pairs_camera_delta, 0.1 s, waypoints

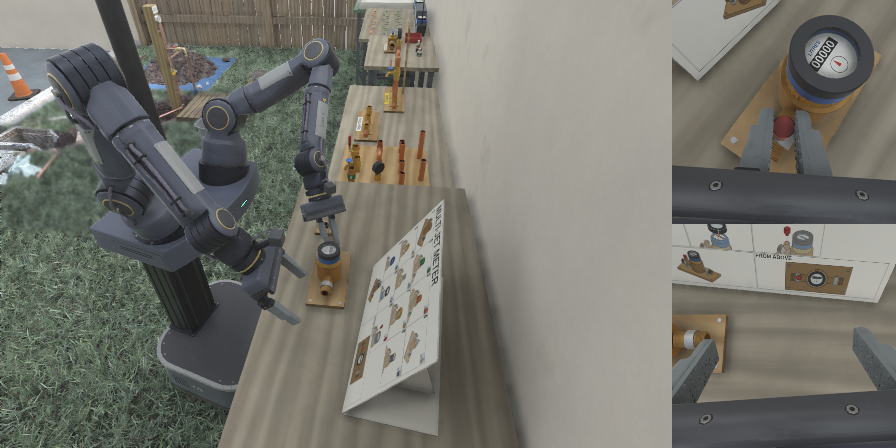R -81 145 806, 62 60 50, -3 66 -75, 110. L -12 50 1070, 25 96 8, -92 26 -29, 16. Base. Camera 1673, -1 -76 -66

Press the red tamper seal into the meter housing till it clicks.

R: position x=-1 y=-1 z=+0 rotation rx=-0.3 ry=-0.4 rz=-0.3 | L: position x=+0 y=-1 z=-1 rotation rx=+0.3 ry=-0.4 rz=+0.1 grip=-8 | base forward=+0 left=+0 turn_left=+0.0
